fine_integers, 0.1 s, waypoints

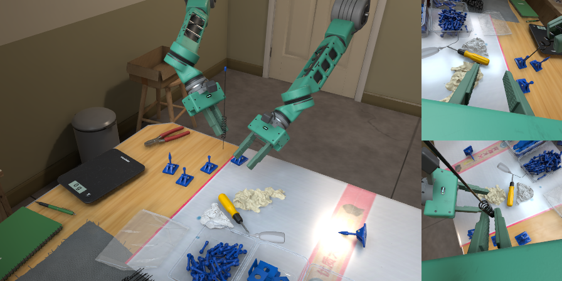R 386 -88 892, 38 56 -74, 83 -56 0, 12. L 404 -31 818, 59 -57 -57, -70 -72 0, 50. Base. Camera 1249 29 1462, -82 -15 -56, -18 98 0
38620,-8767,89189,-23424,-12398,-9027,1227,40398,-3062,81847,23272,-9444,12158,4968,0,0,0

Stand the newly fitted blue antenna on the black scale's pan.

38724,-8802,89240,-23438,-12363,-9013,42,40477,-3011,81815,23281,-9436,12177,4968,-2447,-8945,1249
